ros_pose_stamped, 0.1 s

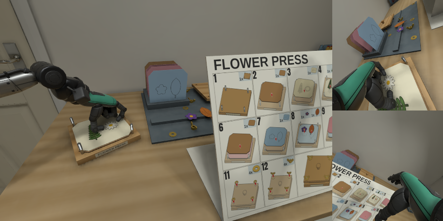R 449 -341 338, 43 0 -90, 90 0 43, 96, tips 15 -12 123, 21 106 124, 4 106 125, -13 107 122, -28 104 102. L 635 172 21, 1 0 -100, -76 65 -1, 28, tips 16 -17 107, 17 -76 107, 6 -45 65, -10 -42 58, -22 -41 52. Base. Head -1 13. Camera 237 -1 320, 86 -1 -52, -1 -100 0
right_pose: {position: {x: 0.4492, y: -0.3412, z: 0.3375}, orientation: {x: 0.691, y: 0.689, z: 0.153, w: 0.155}}
right_gripper: {position: 0.0960}
right_thumb: {thumb_x: 0.0149, thumb_y: -0.0120, thumb_z: 0.1231}
right_index: {index_x: 0.0211, index_y: 0.1056, index_z: 0.1242}
right_middle: {middle_x: 0.0040, middle_y: 0.1063, middle_z: 0.1253}
right_ring: {ring_x: -0.0125, ring_y: 0.1067, ring_z: 0.1216}
right_little: {little_x: -0.0281, little_y: 0.1044, little_z: 0.1022}
left_pose: {position: {x: 0.6346, y: 0.1724, z: 0.0208}, orientation: {x: -0.419, y: 0.908, z: -0.002, w: 0.003}}
left_gripper: {position: 0.0285}
left_thumb: {thumb_x: 0.0158, thumb_y: -0.0171, thumb_z: 0.1070}
left_index: {index_x: 0.0166, index_y: -0.0763, index_z: 0.1073}
left_middle: {middle_x: 0.0064, middle_y: -0.0449, middle_z: 0.0648}
left_ring: {ring_x: -0.0097, ring_y: -0.0417, ring_z: 0.0579}
left_little: {little_x: -0.0217, little_y: -0.0409, little_z: 0.0523}
base: {forward: 0.0000, left: 0.0000, turn_left: 0.000}
head: {pan: -0.013, tilt: 0.225}

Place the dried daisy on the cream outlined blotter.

right_pose: {position: {x: 0.4494, y: -0.3411, z: 0.3375}, orientation: {x: 0.691, y: 0.689, z: 0.153, w: 0.155}}
left_pose: {position: {x: 0.6347, y: 0.1725, z: 0.0200}, orientation: {x: -0.419, y: 0.908, z: -0.001, w: 0.002}}
left_gripper: {position: 0.0329}
left_thumb: {thumb_x: 0.0156, thumb_y: -0.0134, thumb_z: 0.1094}
left_index: {index_x: 0.0158, index_y: -0.0789, index_z: 0.1072}
left_middle: {middle_x: 0.0065, middle_y: -0.0449, middle_z: 0.0647}
left_ring: {ring_x: -0.0098, ring_y: -0.0418, ring_z: 0.0578}
left_little: {little_x: -0.0212, little_y: -0.0405, little_z: 0.0530}
